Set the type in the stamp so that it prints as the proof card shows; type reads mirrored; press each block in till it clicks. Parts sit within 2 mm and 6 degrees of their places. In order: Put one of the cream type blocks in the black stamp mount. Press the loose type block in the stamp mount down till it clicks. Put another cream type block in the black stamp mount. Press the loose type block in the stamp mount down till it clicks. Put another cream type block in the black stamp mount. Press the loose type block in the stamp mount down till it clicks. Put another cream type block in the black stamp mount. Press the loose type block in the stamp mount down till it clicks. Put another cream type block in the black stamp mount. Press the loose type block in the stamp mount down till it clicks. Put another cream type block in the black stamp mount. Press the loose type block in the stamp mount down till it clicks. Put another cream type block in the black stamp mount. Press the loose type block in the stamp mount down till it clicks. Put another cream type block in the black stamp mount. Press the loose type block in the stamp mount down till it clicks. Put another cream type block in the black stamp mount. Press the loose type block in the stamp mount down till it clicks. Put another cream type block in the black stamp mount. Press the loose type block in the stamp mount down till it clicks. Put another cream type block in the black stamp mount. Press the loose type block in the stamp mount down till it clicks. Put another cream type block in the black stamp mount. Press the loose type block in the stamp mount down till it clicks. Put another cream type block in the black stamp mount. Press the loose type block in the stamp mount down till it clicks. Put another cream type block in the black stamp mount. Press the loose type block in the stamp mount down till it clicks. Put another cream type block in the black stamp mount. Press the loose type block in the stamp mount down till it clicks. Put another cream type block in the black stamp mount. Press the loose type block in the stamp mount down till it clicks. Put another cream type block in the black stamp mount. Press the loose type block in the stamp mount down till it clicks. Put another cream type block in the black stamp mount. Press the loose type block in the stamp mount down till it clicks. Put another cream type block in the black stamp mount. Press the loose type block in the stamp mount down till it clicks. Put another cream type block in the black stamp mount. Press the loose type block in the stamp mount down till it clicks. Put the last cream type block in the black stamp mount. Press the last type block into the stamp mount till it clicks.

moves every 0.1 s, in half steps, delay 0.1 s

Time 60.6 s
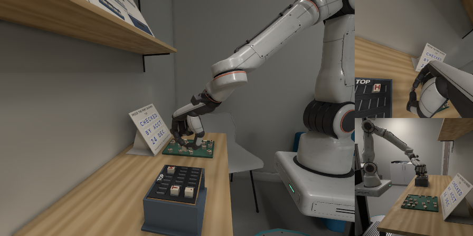C513 R504563392496600506424493565004t525548655i525584657m509564589r486561580l469559573e622451392

R452500399496438501500
R461504415497446503500
R471506439495460503500
R481508460495474503500
R490508480494486502500
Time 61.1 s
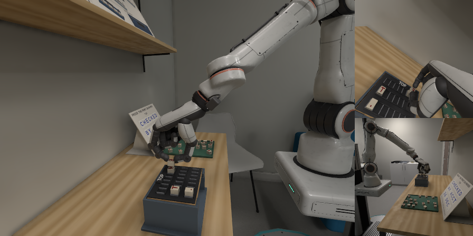C513 R493564371494600503404493526004t525548655i525584657m509564589r486561580l469559573e617451390

R498506492496496501500
R500502500
hold
hold
hold
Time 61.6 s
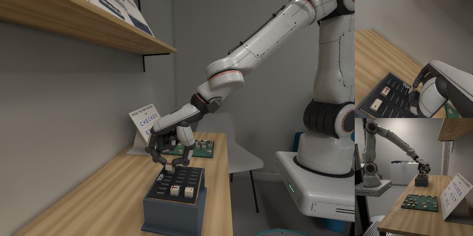C513 R493565370494600502403494525004t525548655i525584657m509564589r486561580l469559573e616451390

hold
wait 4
R499504504494502493500
R497508505488504487500
R497512505491502490500
R501514502
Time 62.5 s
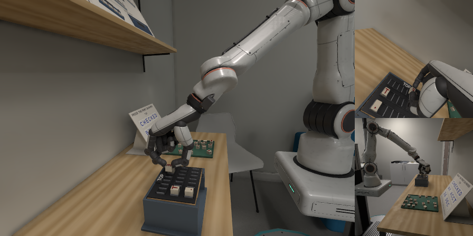C513 R493567370500600496404501526004t525548655i525584657m509564589r486561580l469559573e613452390

R502510501
R502508501
hold
hold
R501498502
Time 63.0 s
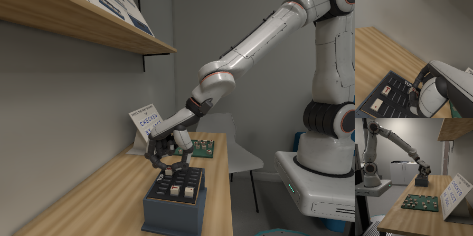C513 R493569370500600496404501526004t525548655i525584657m509564589r486561580l469559573e612452390

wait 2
R502500501
R502502501
R502504501
R501504502
R501504502
R501504502
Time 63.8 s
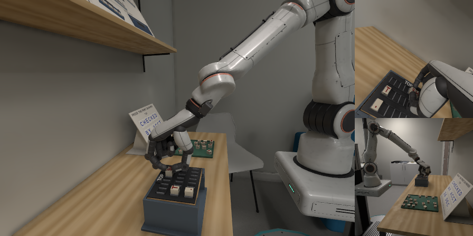C513 R493570370500600496404501526004t525548655i525583657m509564589r486561580l469559573e611452389

hold
hold
R502500501t501504498i501497498
R502498501t500500501i500499500
Rt500499500i500501500
